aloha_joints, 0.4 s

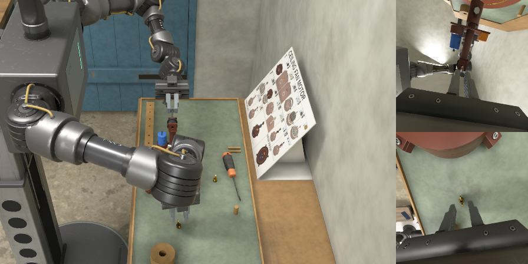R joints 91 29 -122 116 -61 -12 -107, 425 -217 65, 0 0 -100, 98 19 0, 29. L joints 69 51 -108 121 13 20 -121, 404 52 263, 1 -100 1, 100 1 0, 11. Torso joints 812. Base. Camera 405 -1148 1294, 5 73 -69, 100 -4 4
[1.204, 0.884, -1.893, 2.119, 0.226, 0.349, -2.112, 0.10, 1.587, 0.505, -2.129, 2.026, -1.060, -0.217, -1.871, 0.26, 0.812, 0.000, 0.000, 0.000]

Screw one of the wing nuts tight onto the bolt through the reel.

[1.198, 0.857, -1.885, 2.117, 0.226, 0.323, -2.112, 0.00, 1.587, 0.504, -2.129, 2.026, -1.060, -0.217, -1.871, 0.26, 0.812, 0.000, 0.000, 0.000]
